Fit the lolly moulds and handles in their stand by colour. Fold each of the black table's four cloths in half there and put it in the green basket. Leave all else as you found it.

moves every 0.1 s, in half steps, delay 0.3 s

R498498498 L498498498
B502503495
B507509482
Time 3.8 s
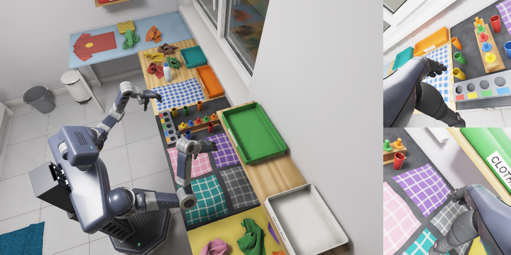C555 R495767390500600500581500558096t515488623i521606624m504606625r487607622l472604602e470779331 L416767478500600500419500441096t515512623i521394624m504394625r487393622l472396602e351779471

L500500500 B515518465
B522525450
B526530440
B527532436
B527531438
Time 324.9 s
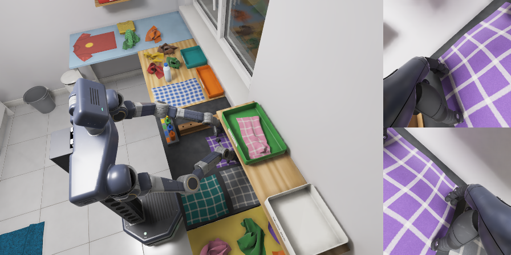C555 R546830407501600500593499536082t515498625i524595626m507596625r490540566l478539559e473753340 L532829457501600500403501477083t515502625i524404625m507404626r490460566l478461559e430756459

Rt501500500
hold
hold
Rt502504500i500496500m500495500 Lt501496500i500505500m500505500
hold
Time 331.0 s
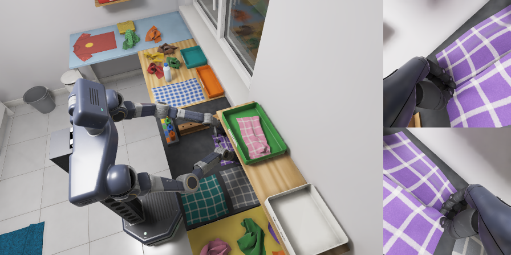C555 R546831407502600501593498536000t517542622i525557625m505557624r490541558l479541552e472754340 L532831457501600500403501477000t518453621i525444626m505450622r490457556l478458551e431756458

L500500498t500485492i492512495m500506497r500500501l500500501
Rt503527487 L506496498500502502500t497495498i494506497m499502499r500501502l501502503
L510494498t495515503i495493499m500489502r500501505l501502506
Rm500486493 L514492497500504502500t496519504i498489501m501487503r500502508l501502507
L514492497498504504500t495523505i499493500m500484504
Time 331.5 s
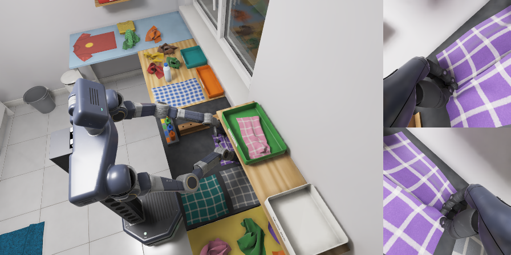C555 R546831408502600501593498536000t517542622i524557625m505557624r490543556l478542551e472754340 L532831457501600500403501477000t520450620i529448625m507451622r490457556l478458551e431756458

Rt502527486 L512494499498504504500t497520503i499490500m500486502r500501504l500501503
L510496500498504504500t499510501m500492501
L512494499498502504500t500508500i499490500m500492500r500501501
L508498498500502504500t501503499i500494500m500496499
L502502496500502502500t501509500i500490500m500490499r500500501
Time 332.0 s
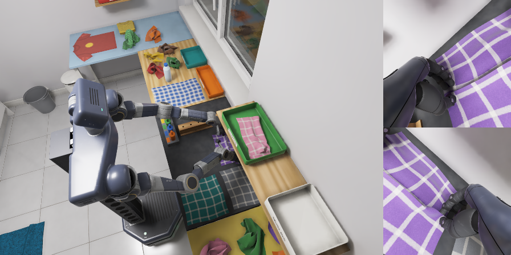C555 R546831407502600501593498536000t517542623i524557625m505557624r490543556l478542551e472754340 L536830457498600499402498480020t514471624i525437626m506435626r490459565l479461559e437752454

L498506496
L496506498m500494500
L494504496i500498500
hold
Li500497501m500498501
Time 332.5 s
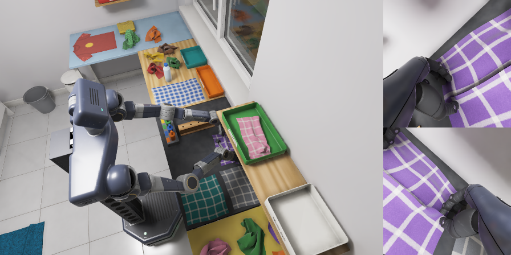C555 R546831407502600501593498536000t517542623i524557625m505557624r490543556l478542551e472754340 L538831457495600498402495482044t515483624i524423625m506423625r490460566l479461559e442749448

hold
Lt500498500i501499501m500499501
Lt500492499i500503500m500503500
L490504498t501479496i500510498m500509498r500500497l500499498
L488504499t500495500i500505500m500505500r499500500l500500501
L486502499t500502501i500501500m500500501l500500501
R496502498 L486502499t500493499i500507499m500504499r500500499l501500500
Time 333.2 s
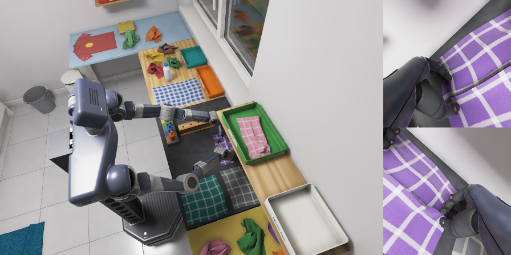C555 R546831407502600501593498536000t517542623i524557625m505557624r490543556l478542551e472754340 L538831456496600498402496482041t515480624i523424626m506424625r490460566l479461559e442749449

L486504499t502476492i499515496m500512496r500500497l501500497
L486504499t503468488i498519495m499516494
L486500499t503477490i498515496m499513496r500500497l501500497
L490498498t501488495i499510498m500508498r500500497l501499497
L490498498t501489496m500507499
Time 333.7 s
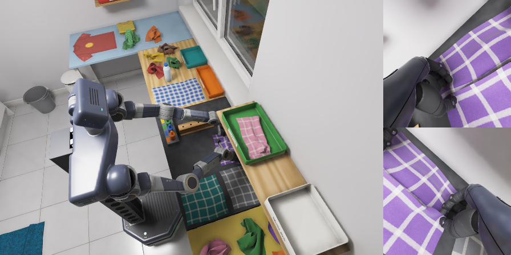C555 R546831407502600501593498536000t517542623i524557625m505557624r490543556l478542551e472754340 L536831456495600499402495482009t516460620i523436623m506435622r490460564l479461558e439751451

L490498498t501488495i499511497m500507498r500500497l500500498
L490500500t501486494i499513496m500509497r500499497l500500498
L490500500t501485493i498514495m500510496l500500498
Li498515495r500499498l500499498
L492500498t501484492m499510496r500499498
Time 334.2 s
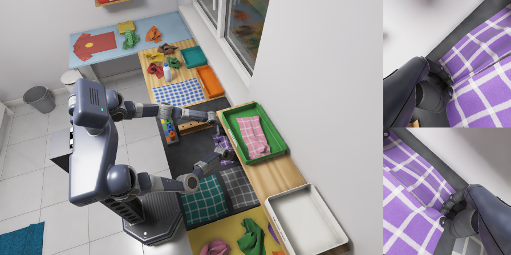C555 R546831407502600501593498536000t517542623i524557625m505557624r490543556l478542551e472754340 L535831456495600498402495482000t518452618i523439624m506442622r490460560l479460554e437752454

Li498516495l500499499
Lr500499499l500499499e506492502
L496498498t501483491i497517494m500508496r500499499
L496496500t500482491
L498494498m500508497r499499499
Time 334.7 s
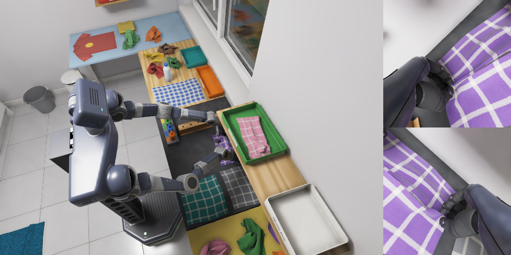C555 R546831407502600501593498536000t517542623i524557625m505557624r490543556l478542551e472754340 L534831456495600498402495482000t518452619i524440625m505446622r490459557l478459552e436753455

L498494498i497517494
Lt501481490
Li497518493m501508496
Lt501480490
Li496518493m500508496
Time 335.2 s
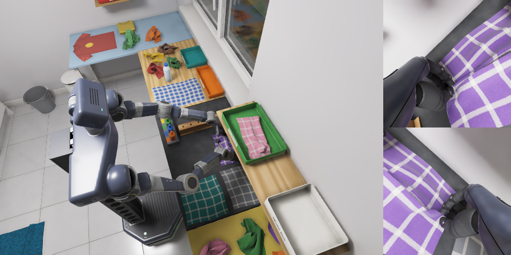C555 R546831407502600501593498536000t517542623i524557625m505557624r490543556l478542551e472754340 L534830456495600498402495482000t518453620i524440625m505447622r490457556l478458551e436752456

Lt500479489m499509495
Li495519493
R496494498 L496492500502500498500t500479489
R494486498500500498500 L494484498502498494500m500509495
R494478498500498496500 L490480496502498492500
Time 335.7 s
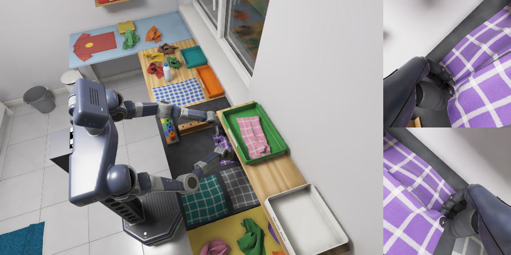C555 R546831407502600501593498536000t517542623i524557625m505557624r490543556l478542551e472754340 L534830456495600498402495482000t519453620i525440626m505448622r489457556l478458551e436752456

R496474496502498496500 L488478497504498490500t500478488i495520492
R492468496502498494500 L484472495504498490500
R484460495502498492500e506502464 L480464491504500490500m498510495
R478456493504500492500 L474458491503500488500
R476454491504500492500 L470456491503500488500
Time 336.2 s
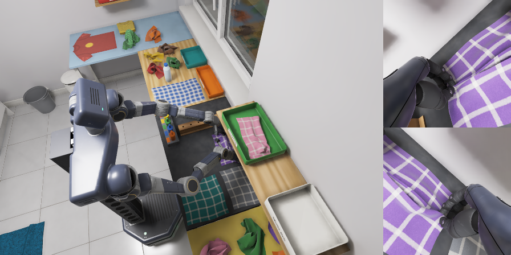C555 R546827407504600501593496537000t517542623i524557625m505557624r490543556l478542551e473755336 L533827456501600501402501481000t520453621i525440626m507448623r489457556l478458551e431754461

R474452491504500492500 L467454490504500490500
R471452489502500492500 L465456488504500492500
R465458488502500494500 L463458488502500494500e463510516
R461460488502500496500i496484494 L459460488502500496500e465508514
R457464486 L455464486500500498500e464508510
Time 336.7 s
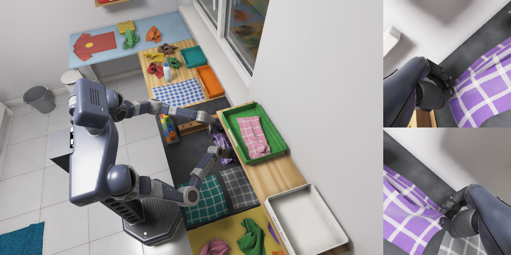C555 R541815406512599504592487537000t517542623i524557625m505557624r490543556l478542551e472757325 L526816454512599504403512481000t519453621i525441626m506449623r489457556l478458551e418759467

R455466484 L453468484e466508508
R453470484498498502500t503528486i497484493 L451472484500500502500
R451470484 L453472484500500504500
R457472486498500504500m500486493e497502484 L457474486
R463478488e499498488 L463478488498502504500
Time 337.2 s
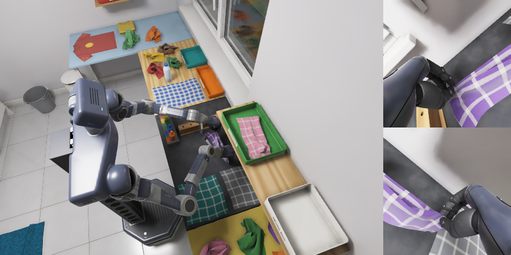C555 R530805403515599505592484537000t516542623i523557625m505557624r490543556l478542551e469761316 L515805451516599505403516481000t519453621i525441626m506449623r489457556l478458551e407763471

R478486491 L478486493
L492494496
Rm501485493
hold
R498498500
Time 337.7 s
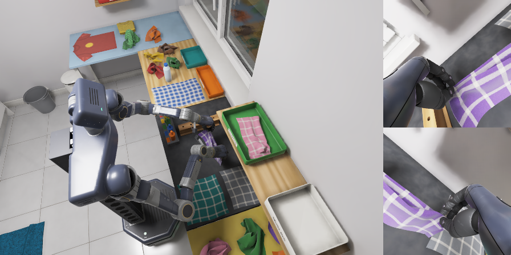C555 R520799399513599504592486537000t516542623i523557625m504556624r490543556l478542551e467762311 L505799448513599504403514481000t519453621i525441626m506449623r489457556l478458551e401764471

Rt503529485i497483493
Rm500485492
R500496500
hold
hold
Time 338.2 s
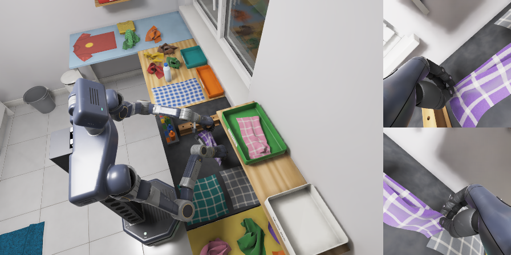C555 R520799400513599504592486537000t517542623i523557625m505556625r490543556l478542551e467762312 L505799448513599504403513481000t519453621i525441626m506449623r489457556l478458551e401764471

R498500498
hold
hold
hold
hold
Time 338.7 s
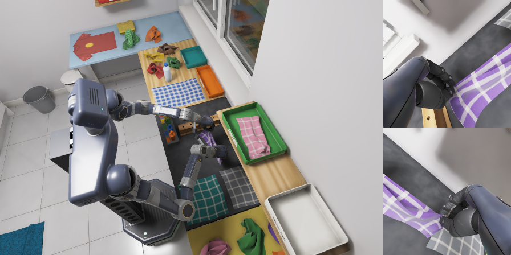C555 R520798400513599504592486537000t517543623i523557626m502553624r490543556l478542551e467762312 L505799448513599504403513481000t519453621i525441626m506449623r489457556l478458551e401764471

hold
hold
hold
hold
hold
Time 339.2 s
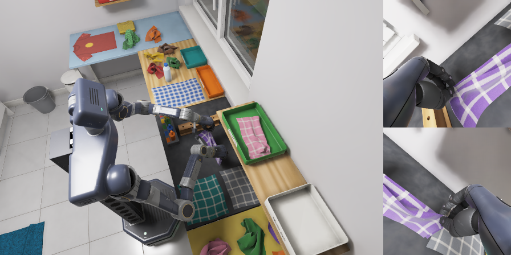C555 R520799400513599504592486537000t517543623i523557626m502553624r490543556l478542551e467762312 L505799448513599504403513481000t519453621i525441626m506449623r489457556l478458551e401764471

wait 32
R498502498502500494500 L496504500502500494500
R496508498504500490500 L496508500505500488500
R494512496503500488500 L494510498505500484500
R496512496505500484500 L494510498505500482500
R496512498505500484500 L496510498507500482500
R496512498505500484500 L496512498507500482500e471524475
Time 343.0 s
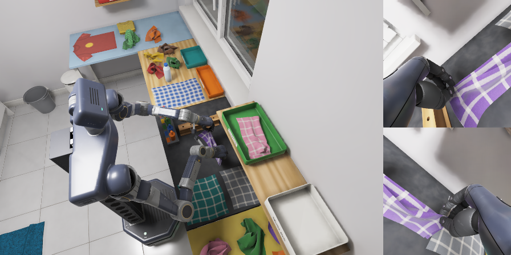C555 R520799400517598505591482537000t517543623i523557626m502553624r490543556l478542551e465763311 L505800448517598505403518481000t519453621i525441626m506449623r489457556l478458551e398766470

R496514498505500484500 L496512498505500482500e469524474
R496512498505500484500 L496512500505500482500e468524468
R496510498503500486500 L496510500505498484500
R496508498504500490500 L494508498503500488500
R498504498 L496504498502500494500
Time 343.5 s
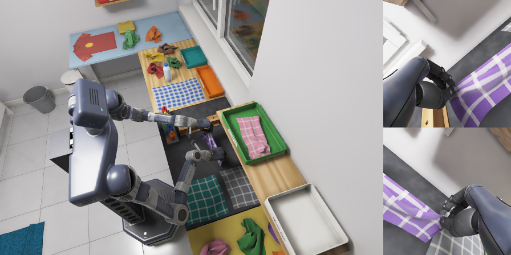C555 R520803400531594510587467536000t517543623i524557626m502553624r490543556l478542551e458769309 L505804448534594511408535483000t519453621i525440626m506449623r489457556l478458551e389773463

hold
R500500498500500498500
hold
hold
hold
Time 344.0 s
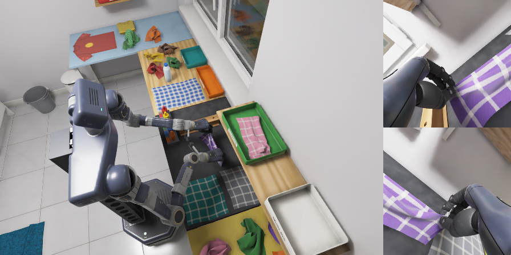C555 R520805400538592512585460535000t517543623i524557626m502553624r490543556l478542551e454771308 L505805448542590513412544483000t519453621i525440626m506449623r489457556l478458551e384777457

hold
L498498500
hold
hold
L498498500
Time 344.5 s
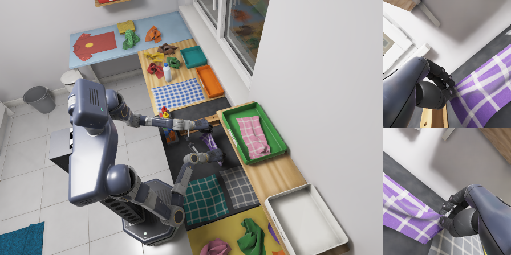C555 R520805399539591512584459535000t517543623i524557626m502553624r490543556l478542551e454772308 L505805448542590513412544483000t519453621i525440626m506449623r489457556l478458551e384777457

hold
hold
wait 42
R488508495e496502496 L486508497
R476518491e484508493 L474518493
R469520489e474512491 L467522490
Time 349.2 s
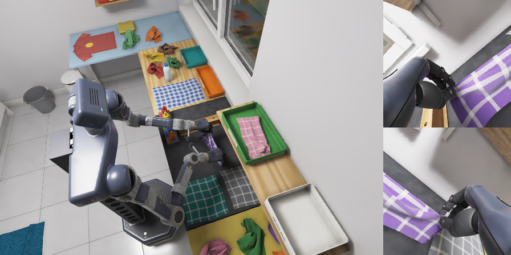C555 R520805399539591512584459535000t517543623i524557626m502553624r490543556l478542551e454772308 L505805448542590513412544483000t519453621i525440626m506449623r489457556l478458551e384777457

R467520490e472514491 L467522490
R467522488e470514491 L467522490
R469524487e470514491 L467524490
R469522489e472512493 L469522489
R467522490e472510493 L467522490
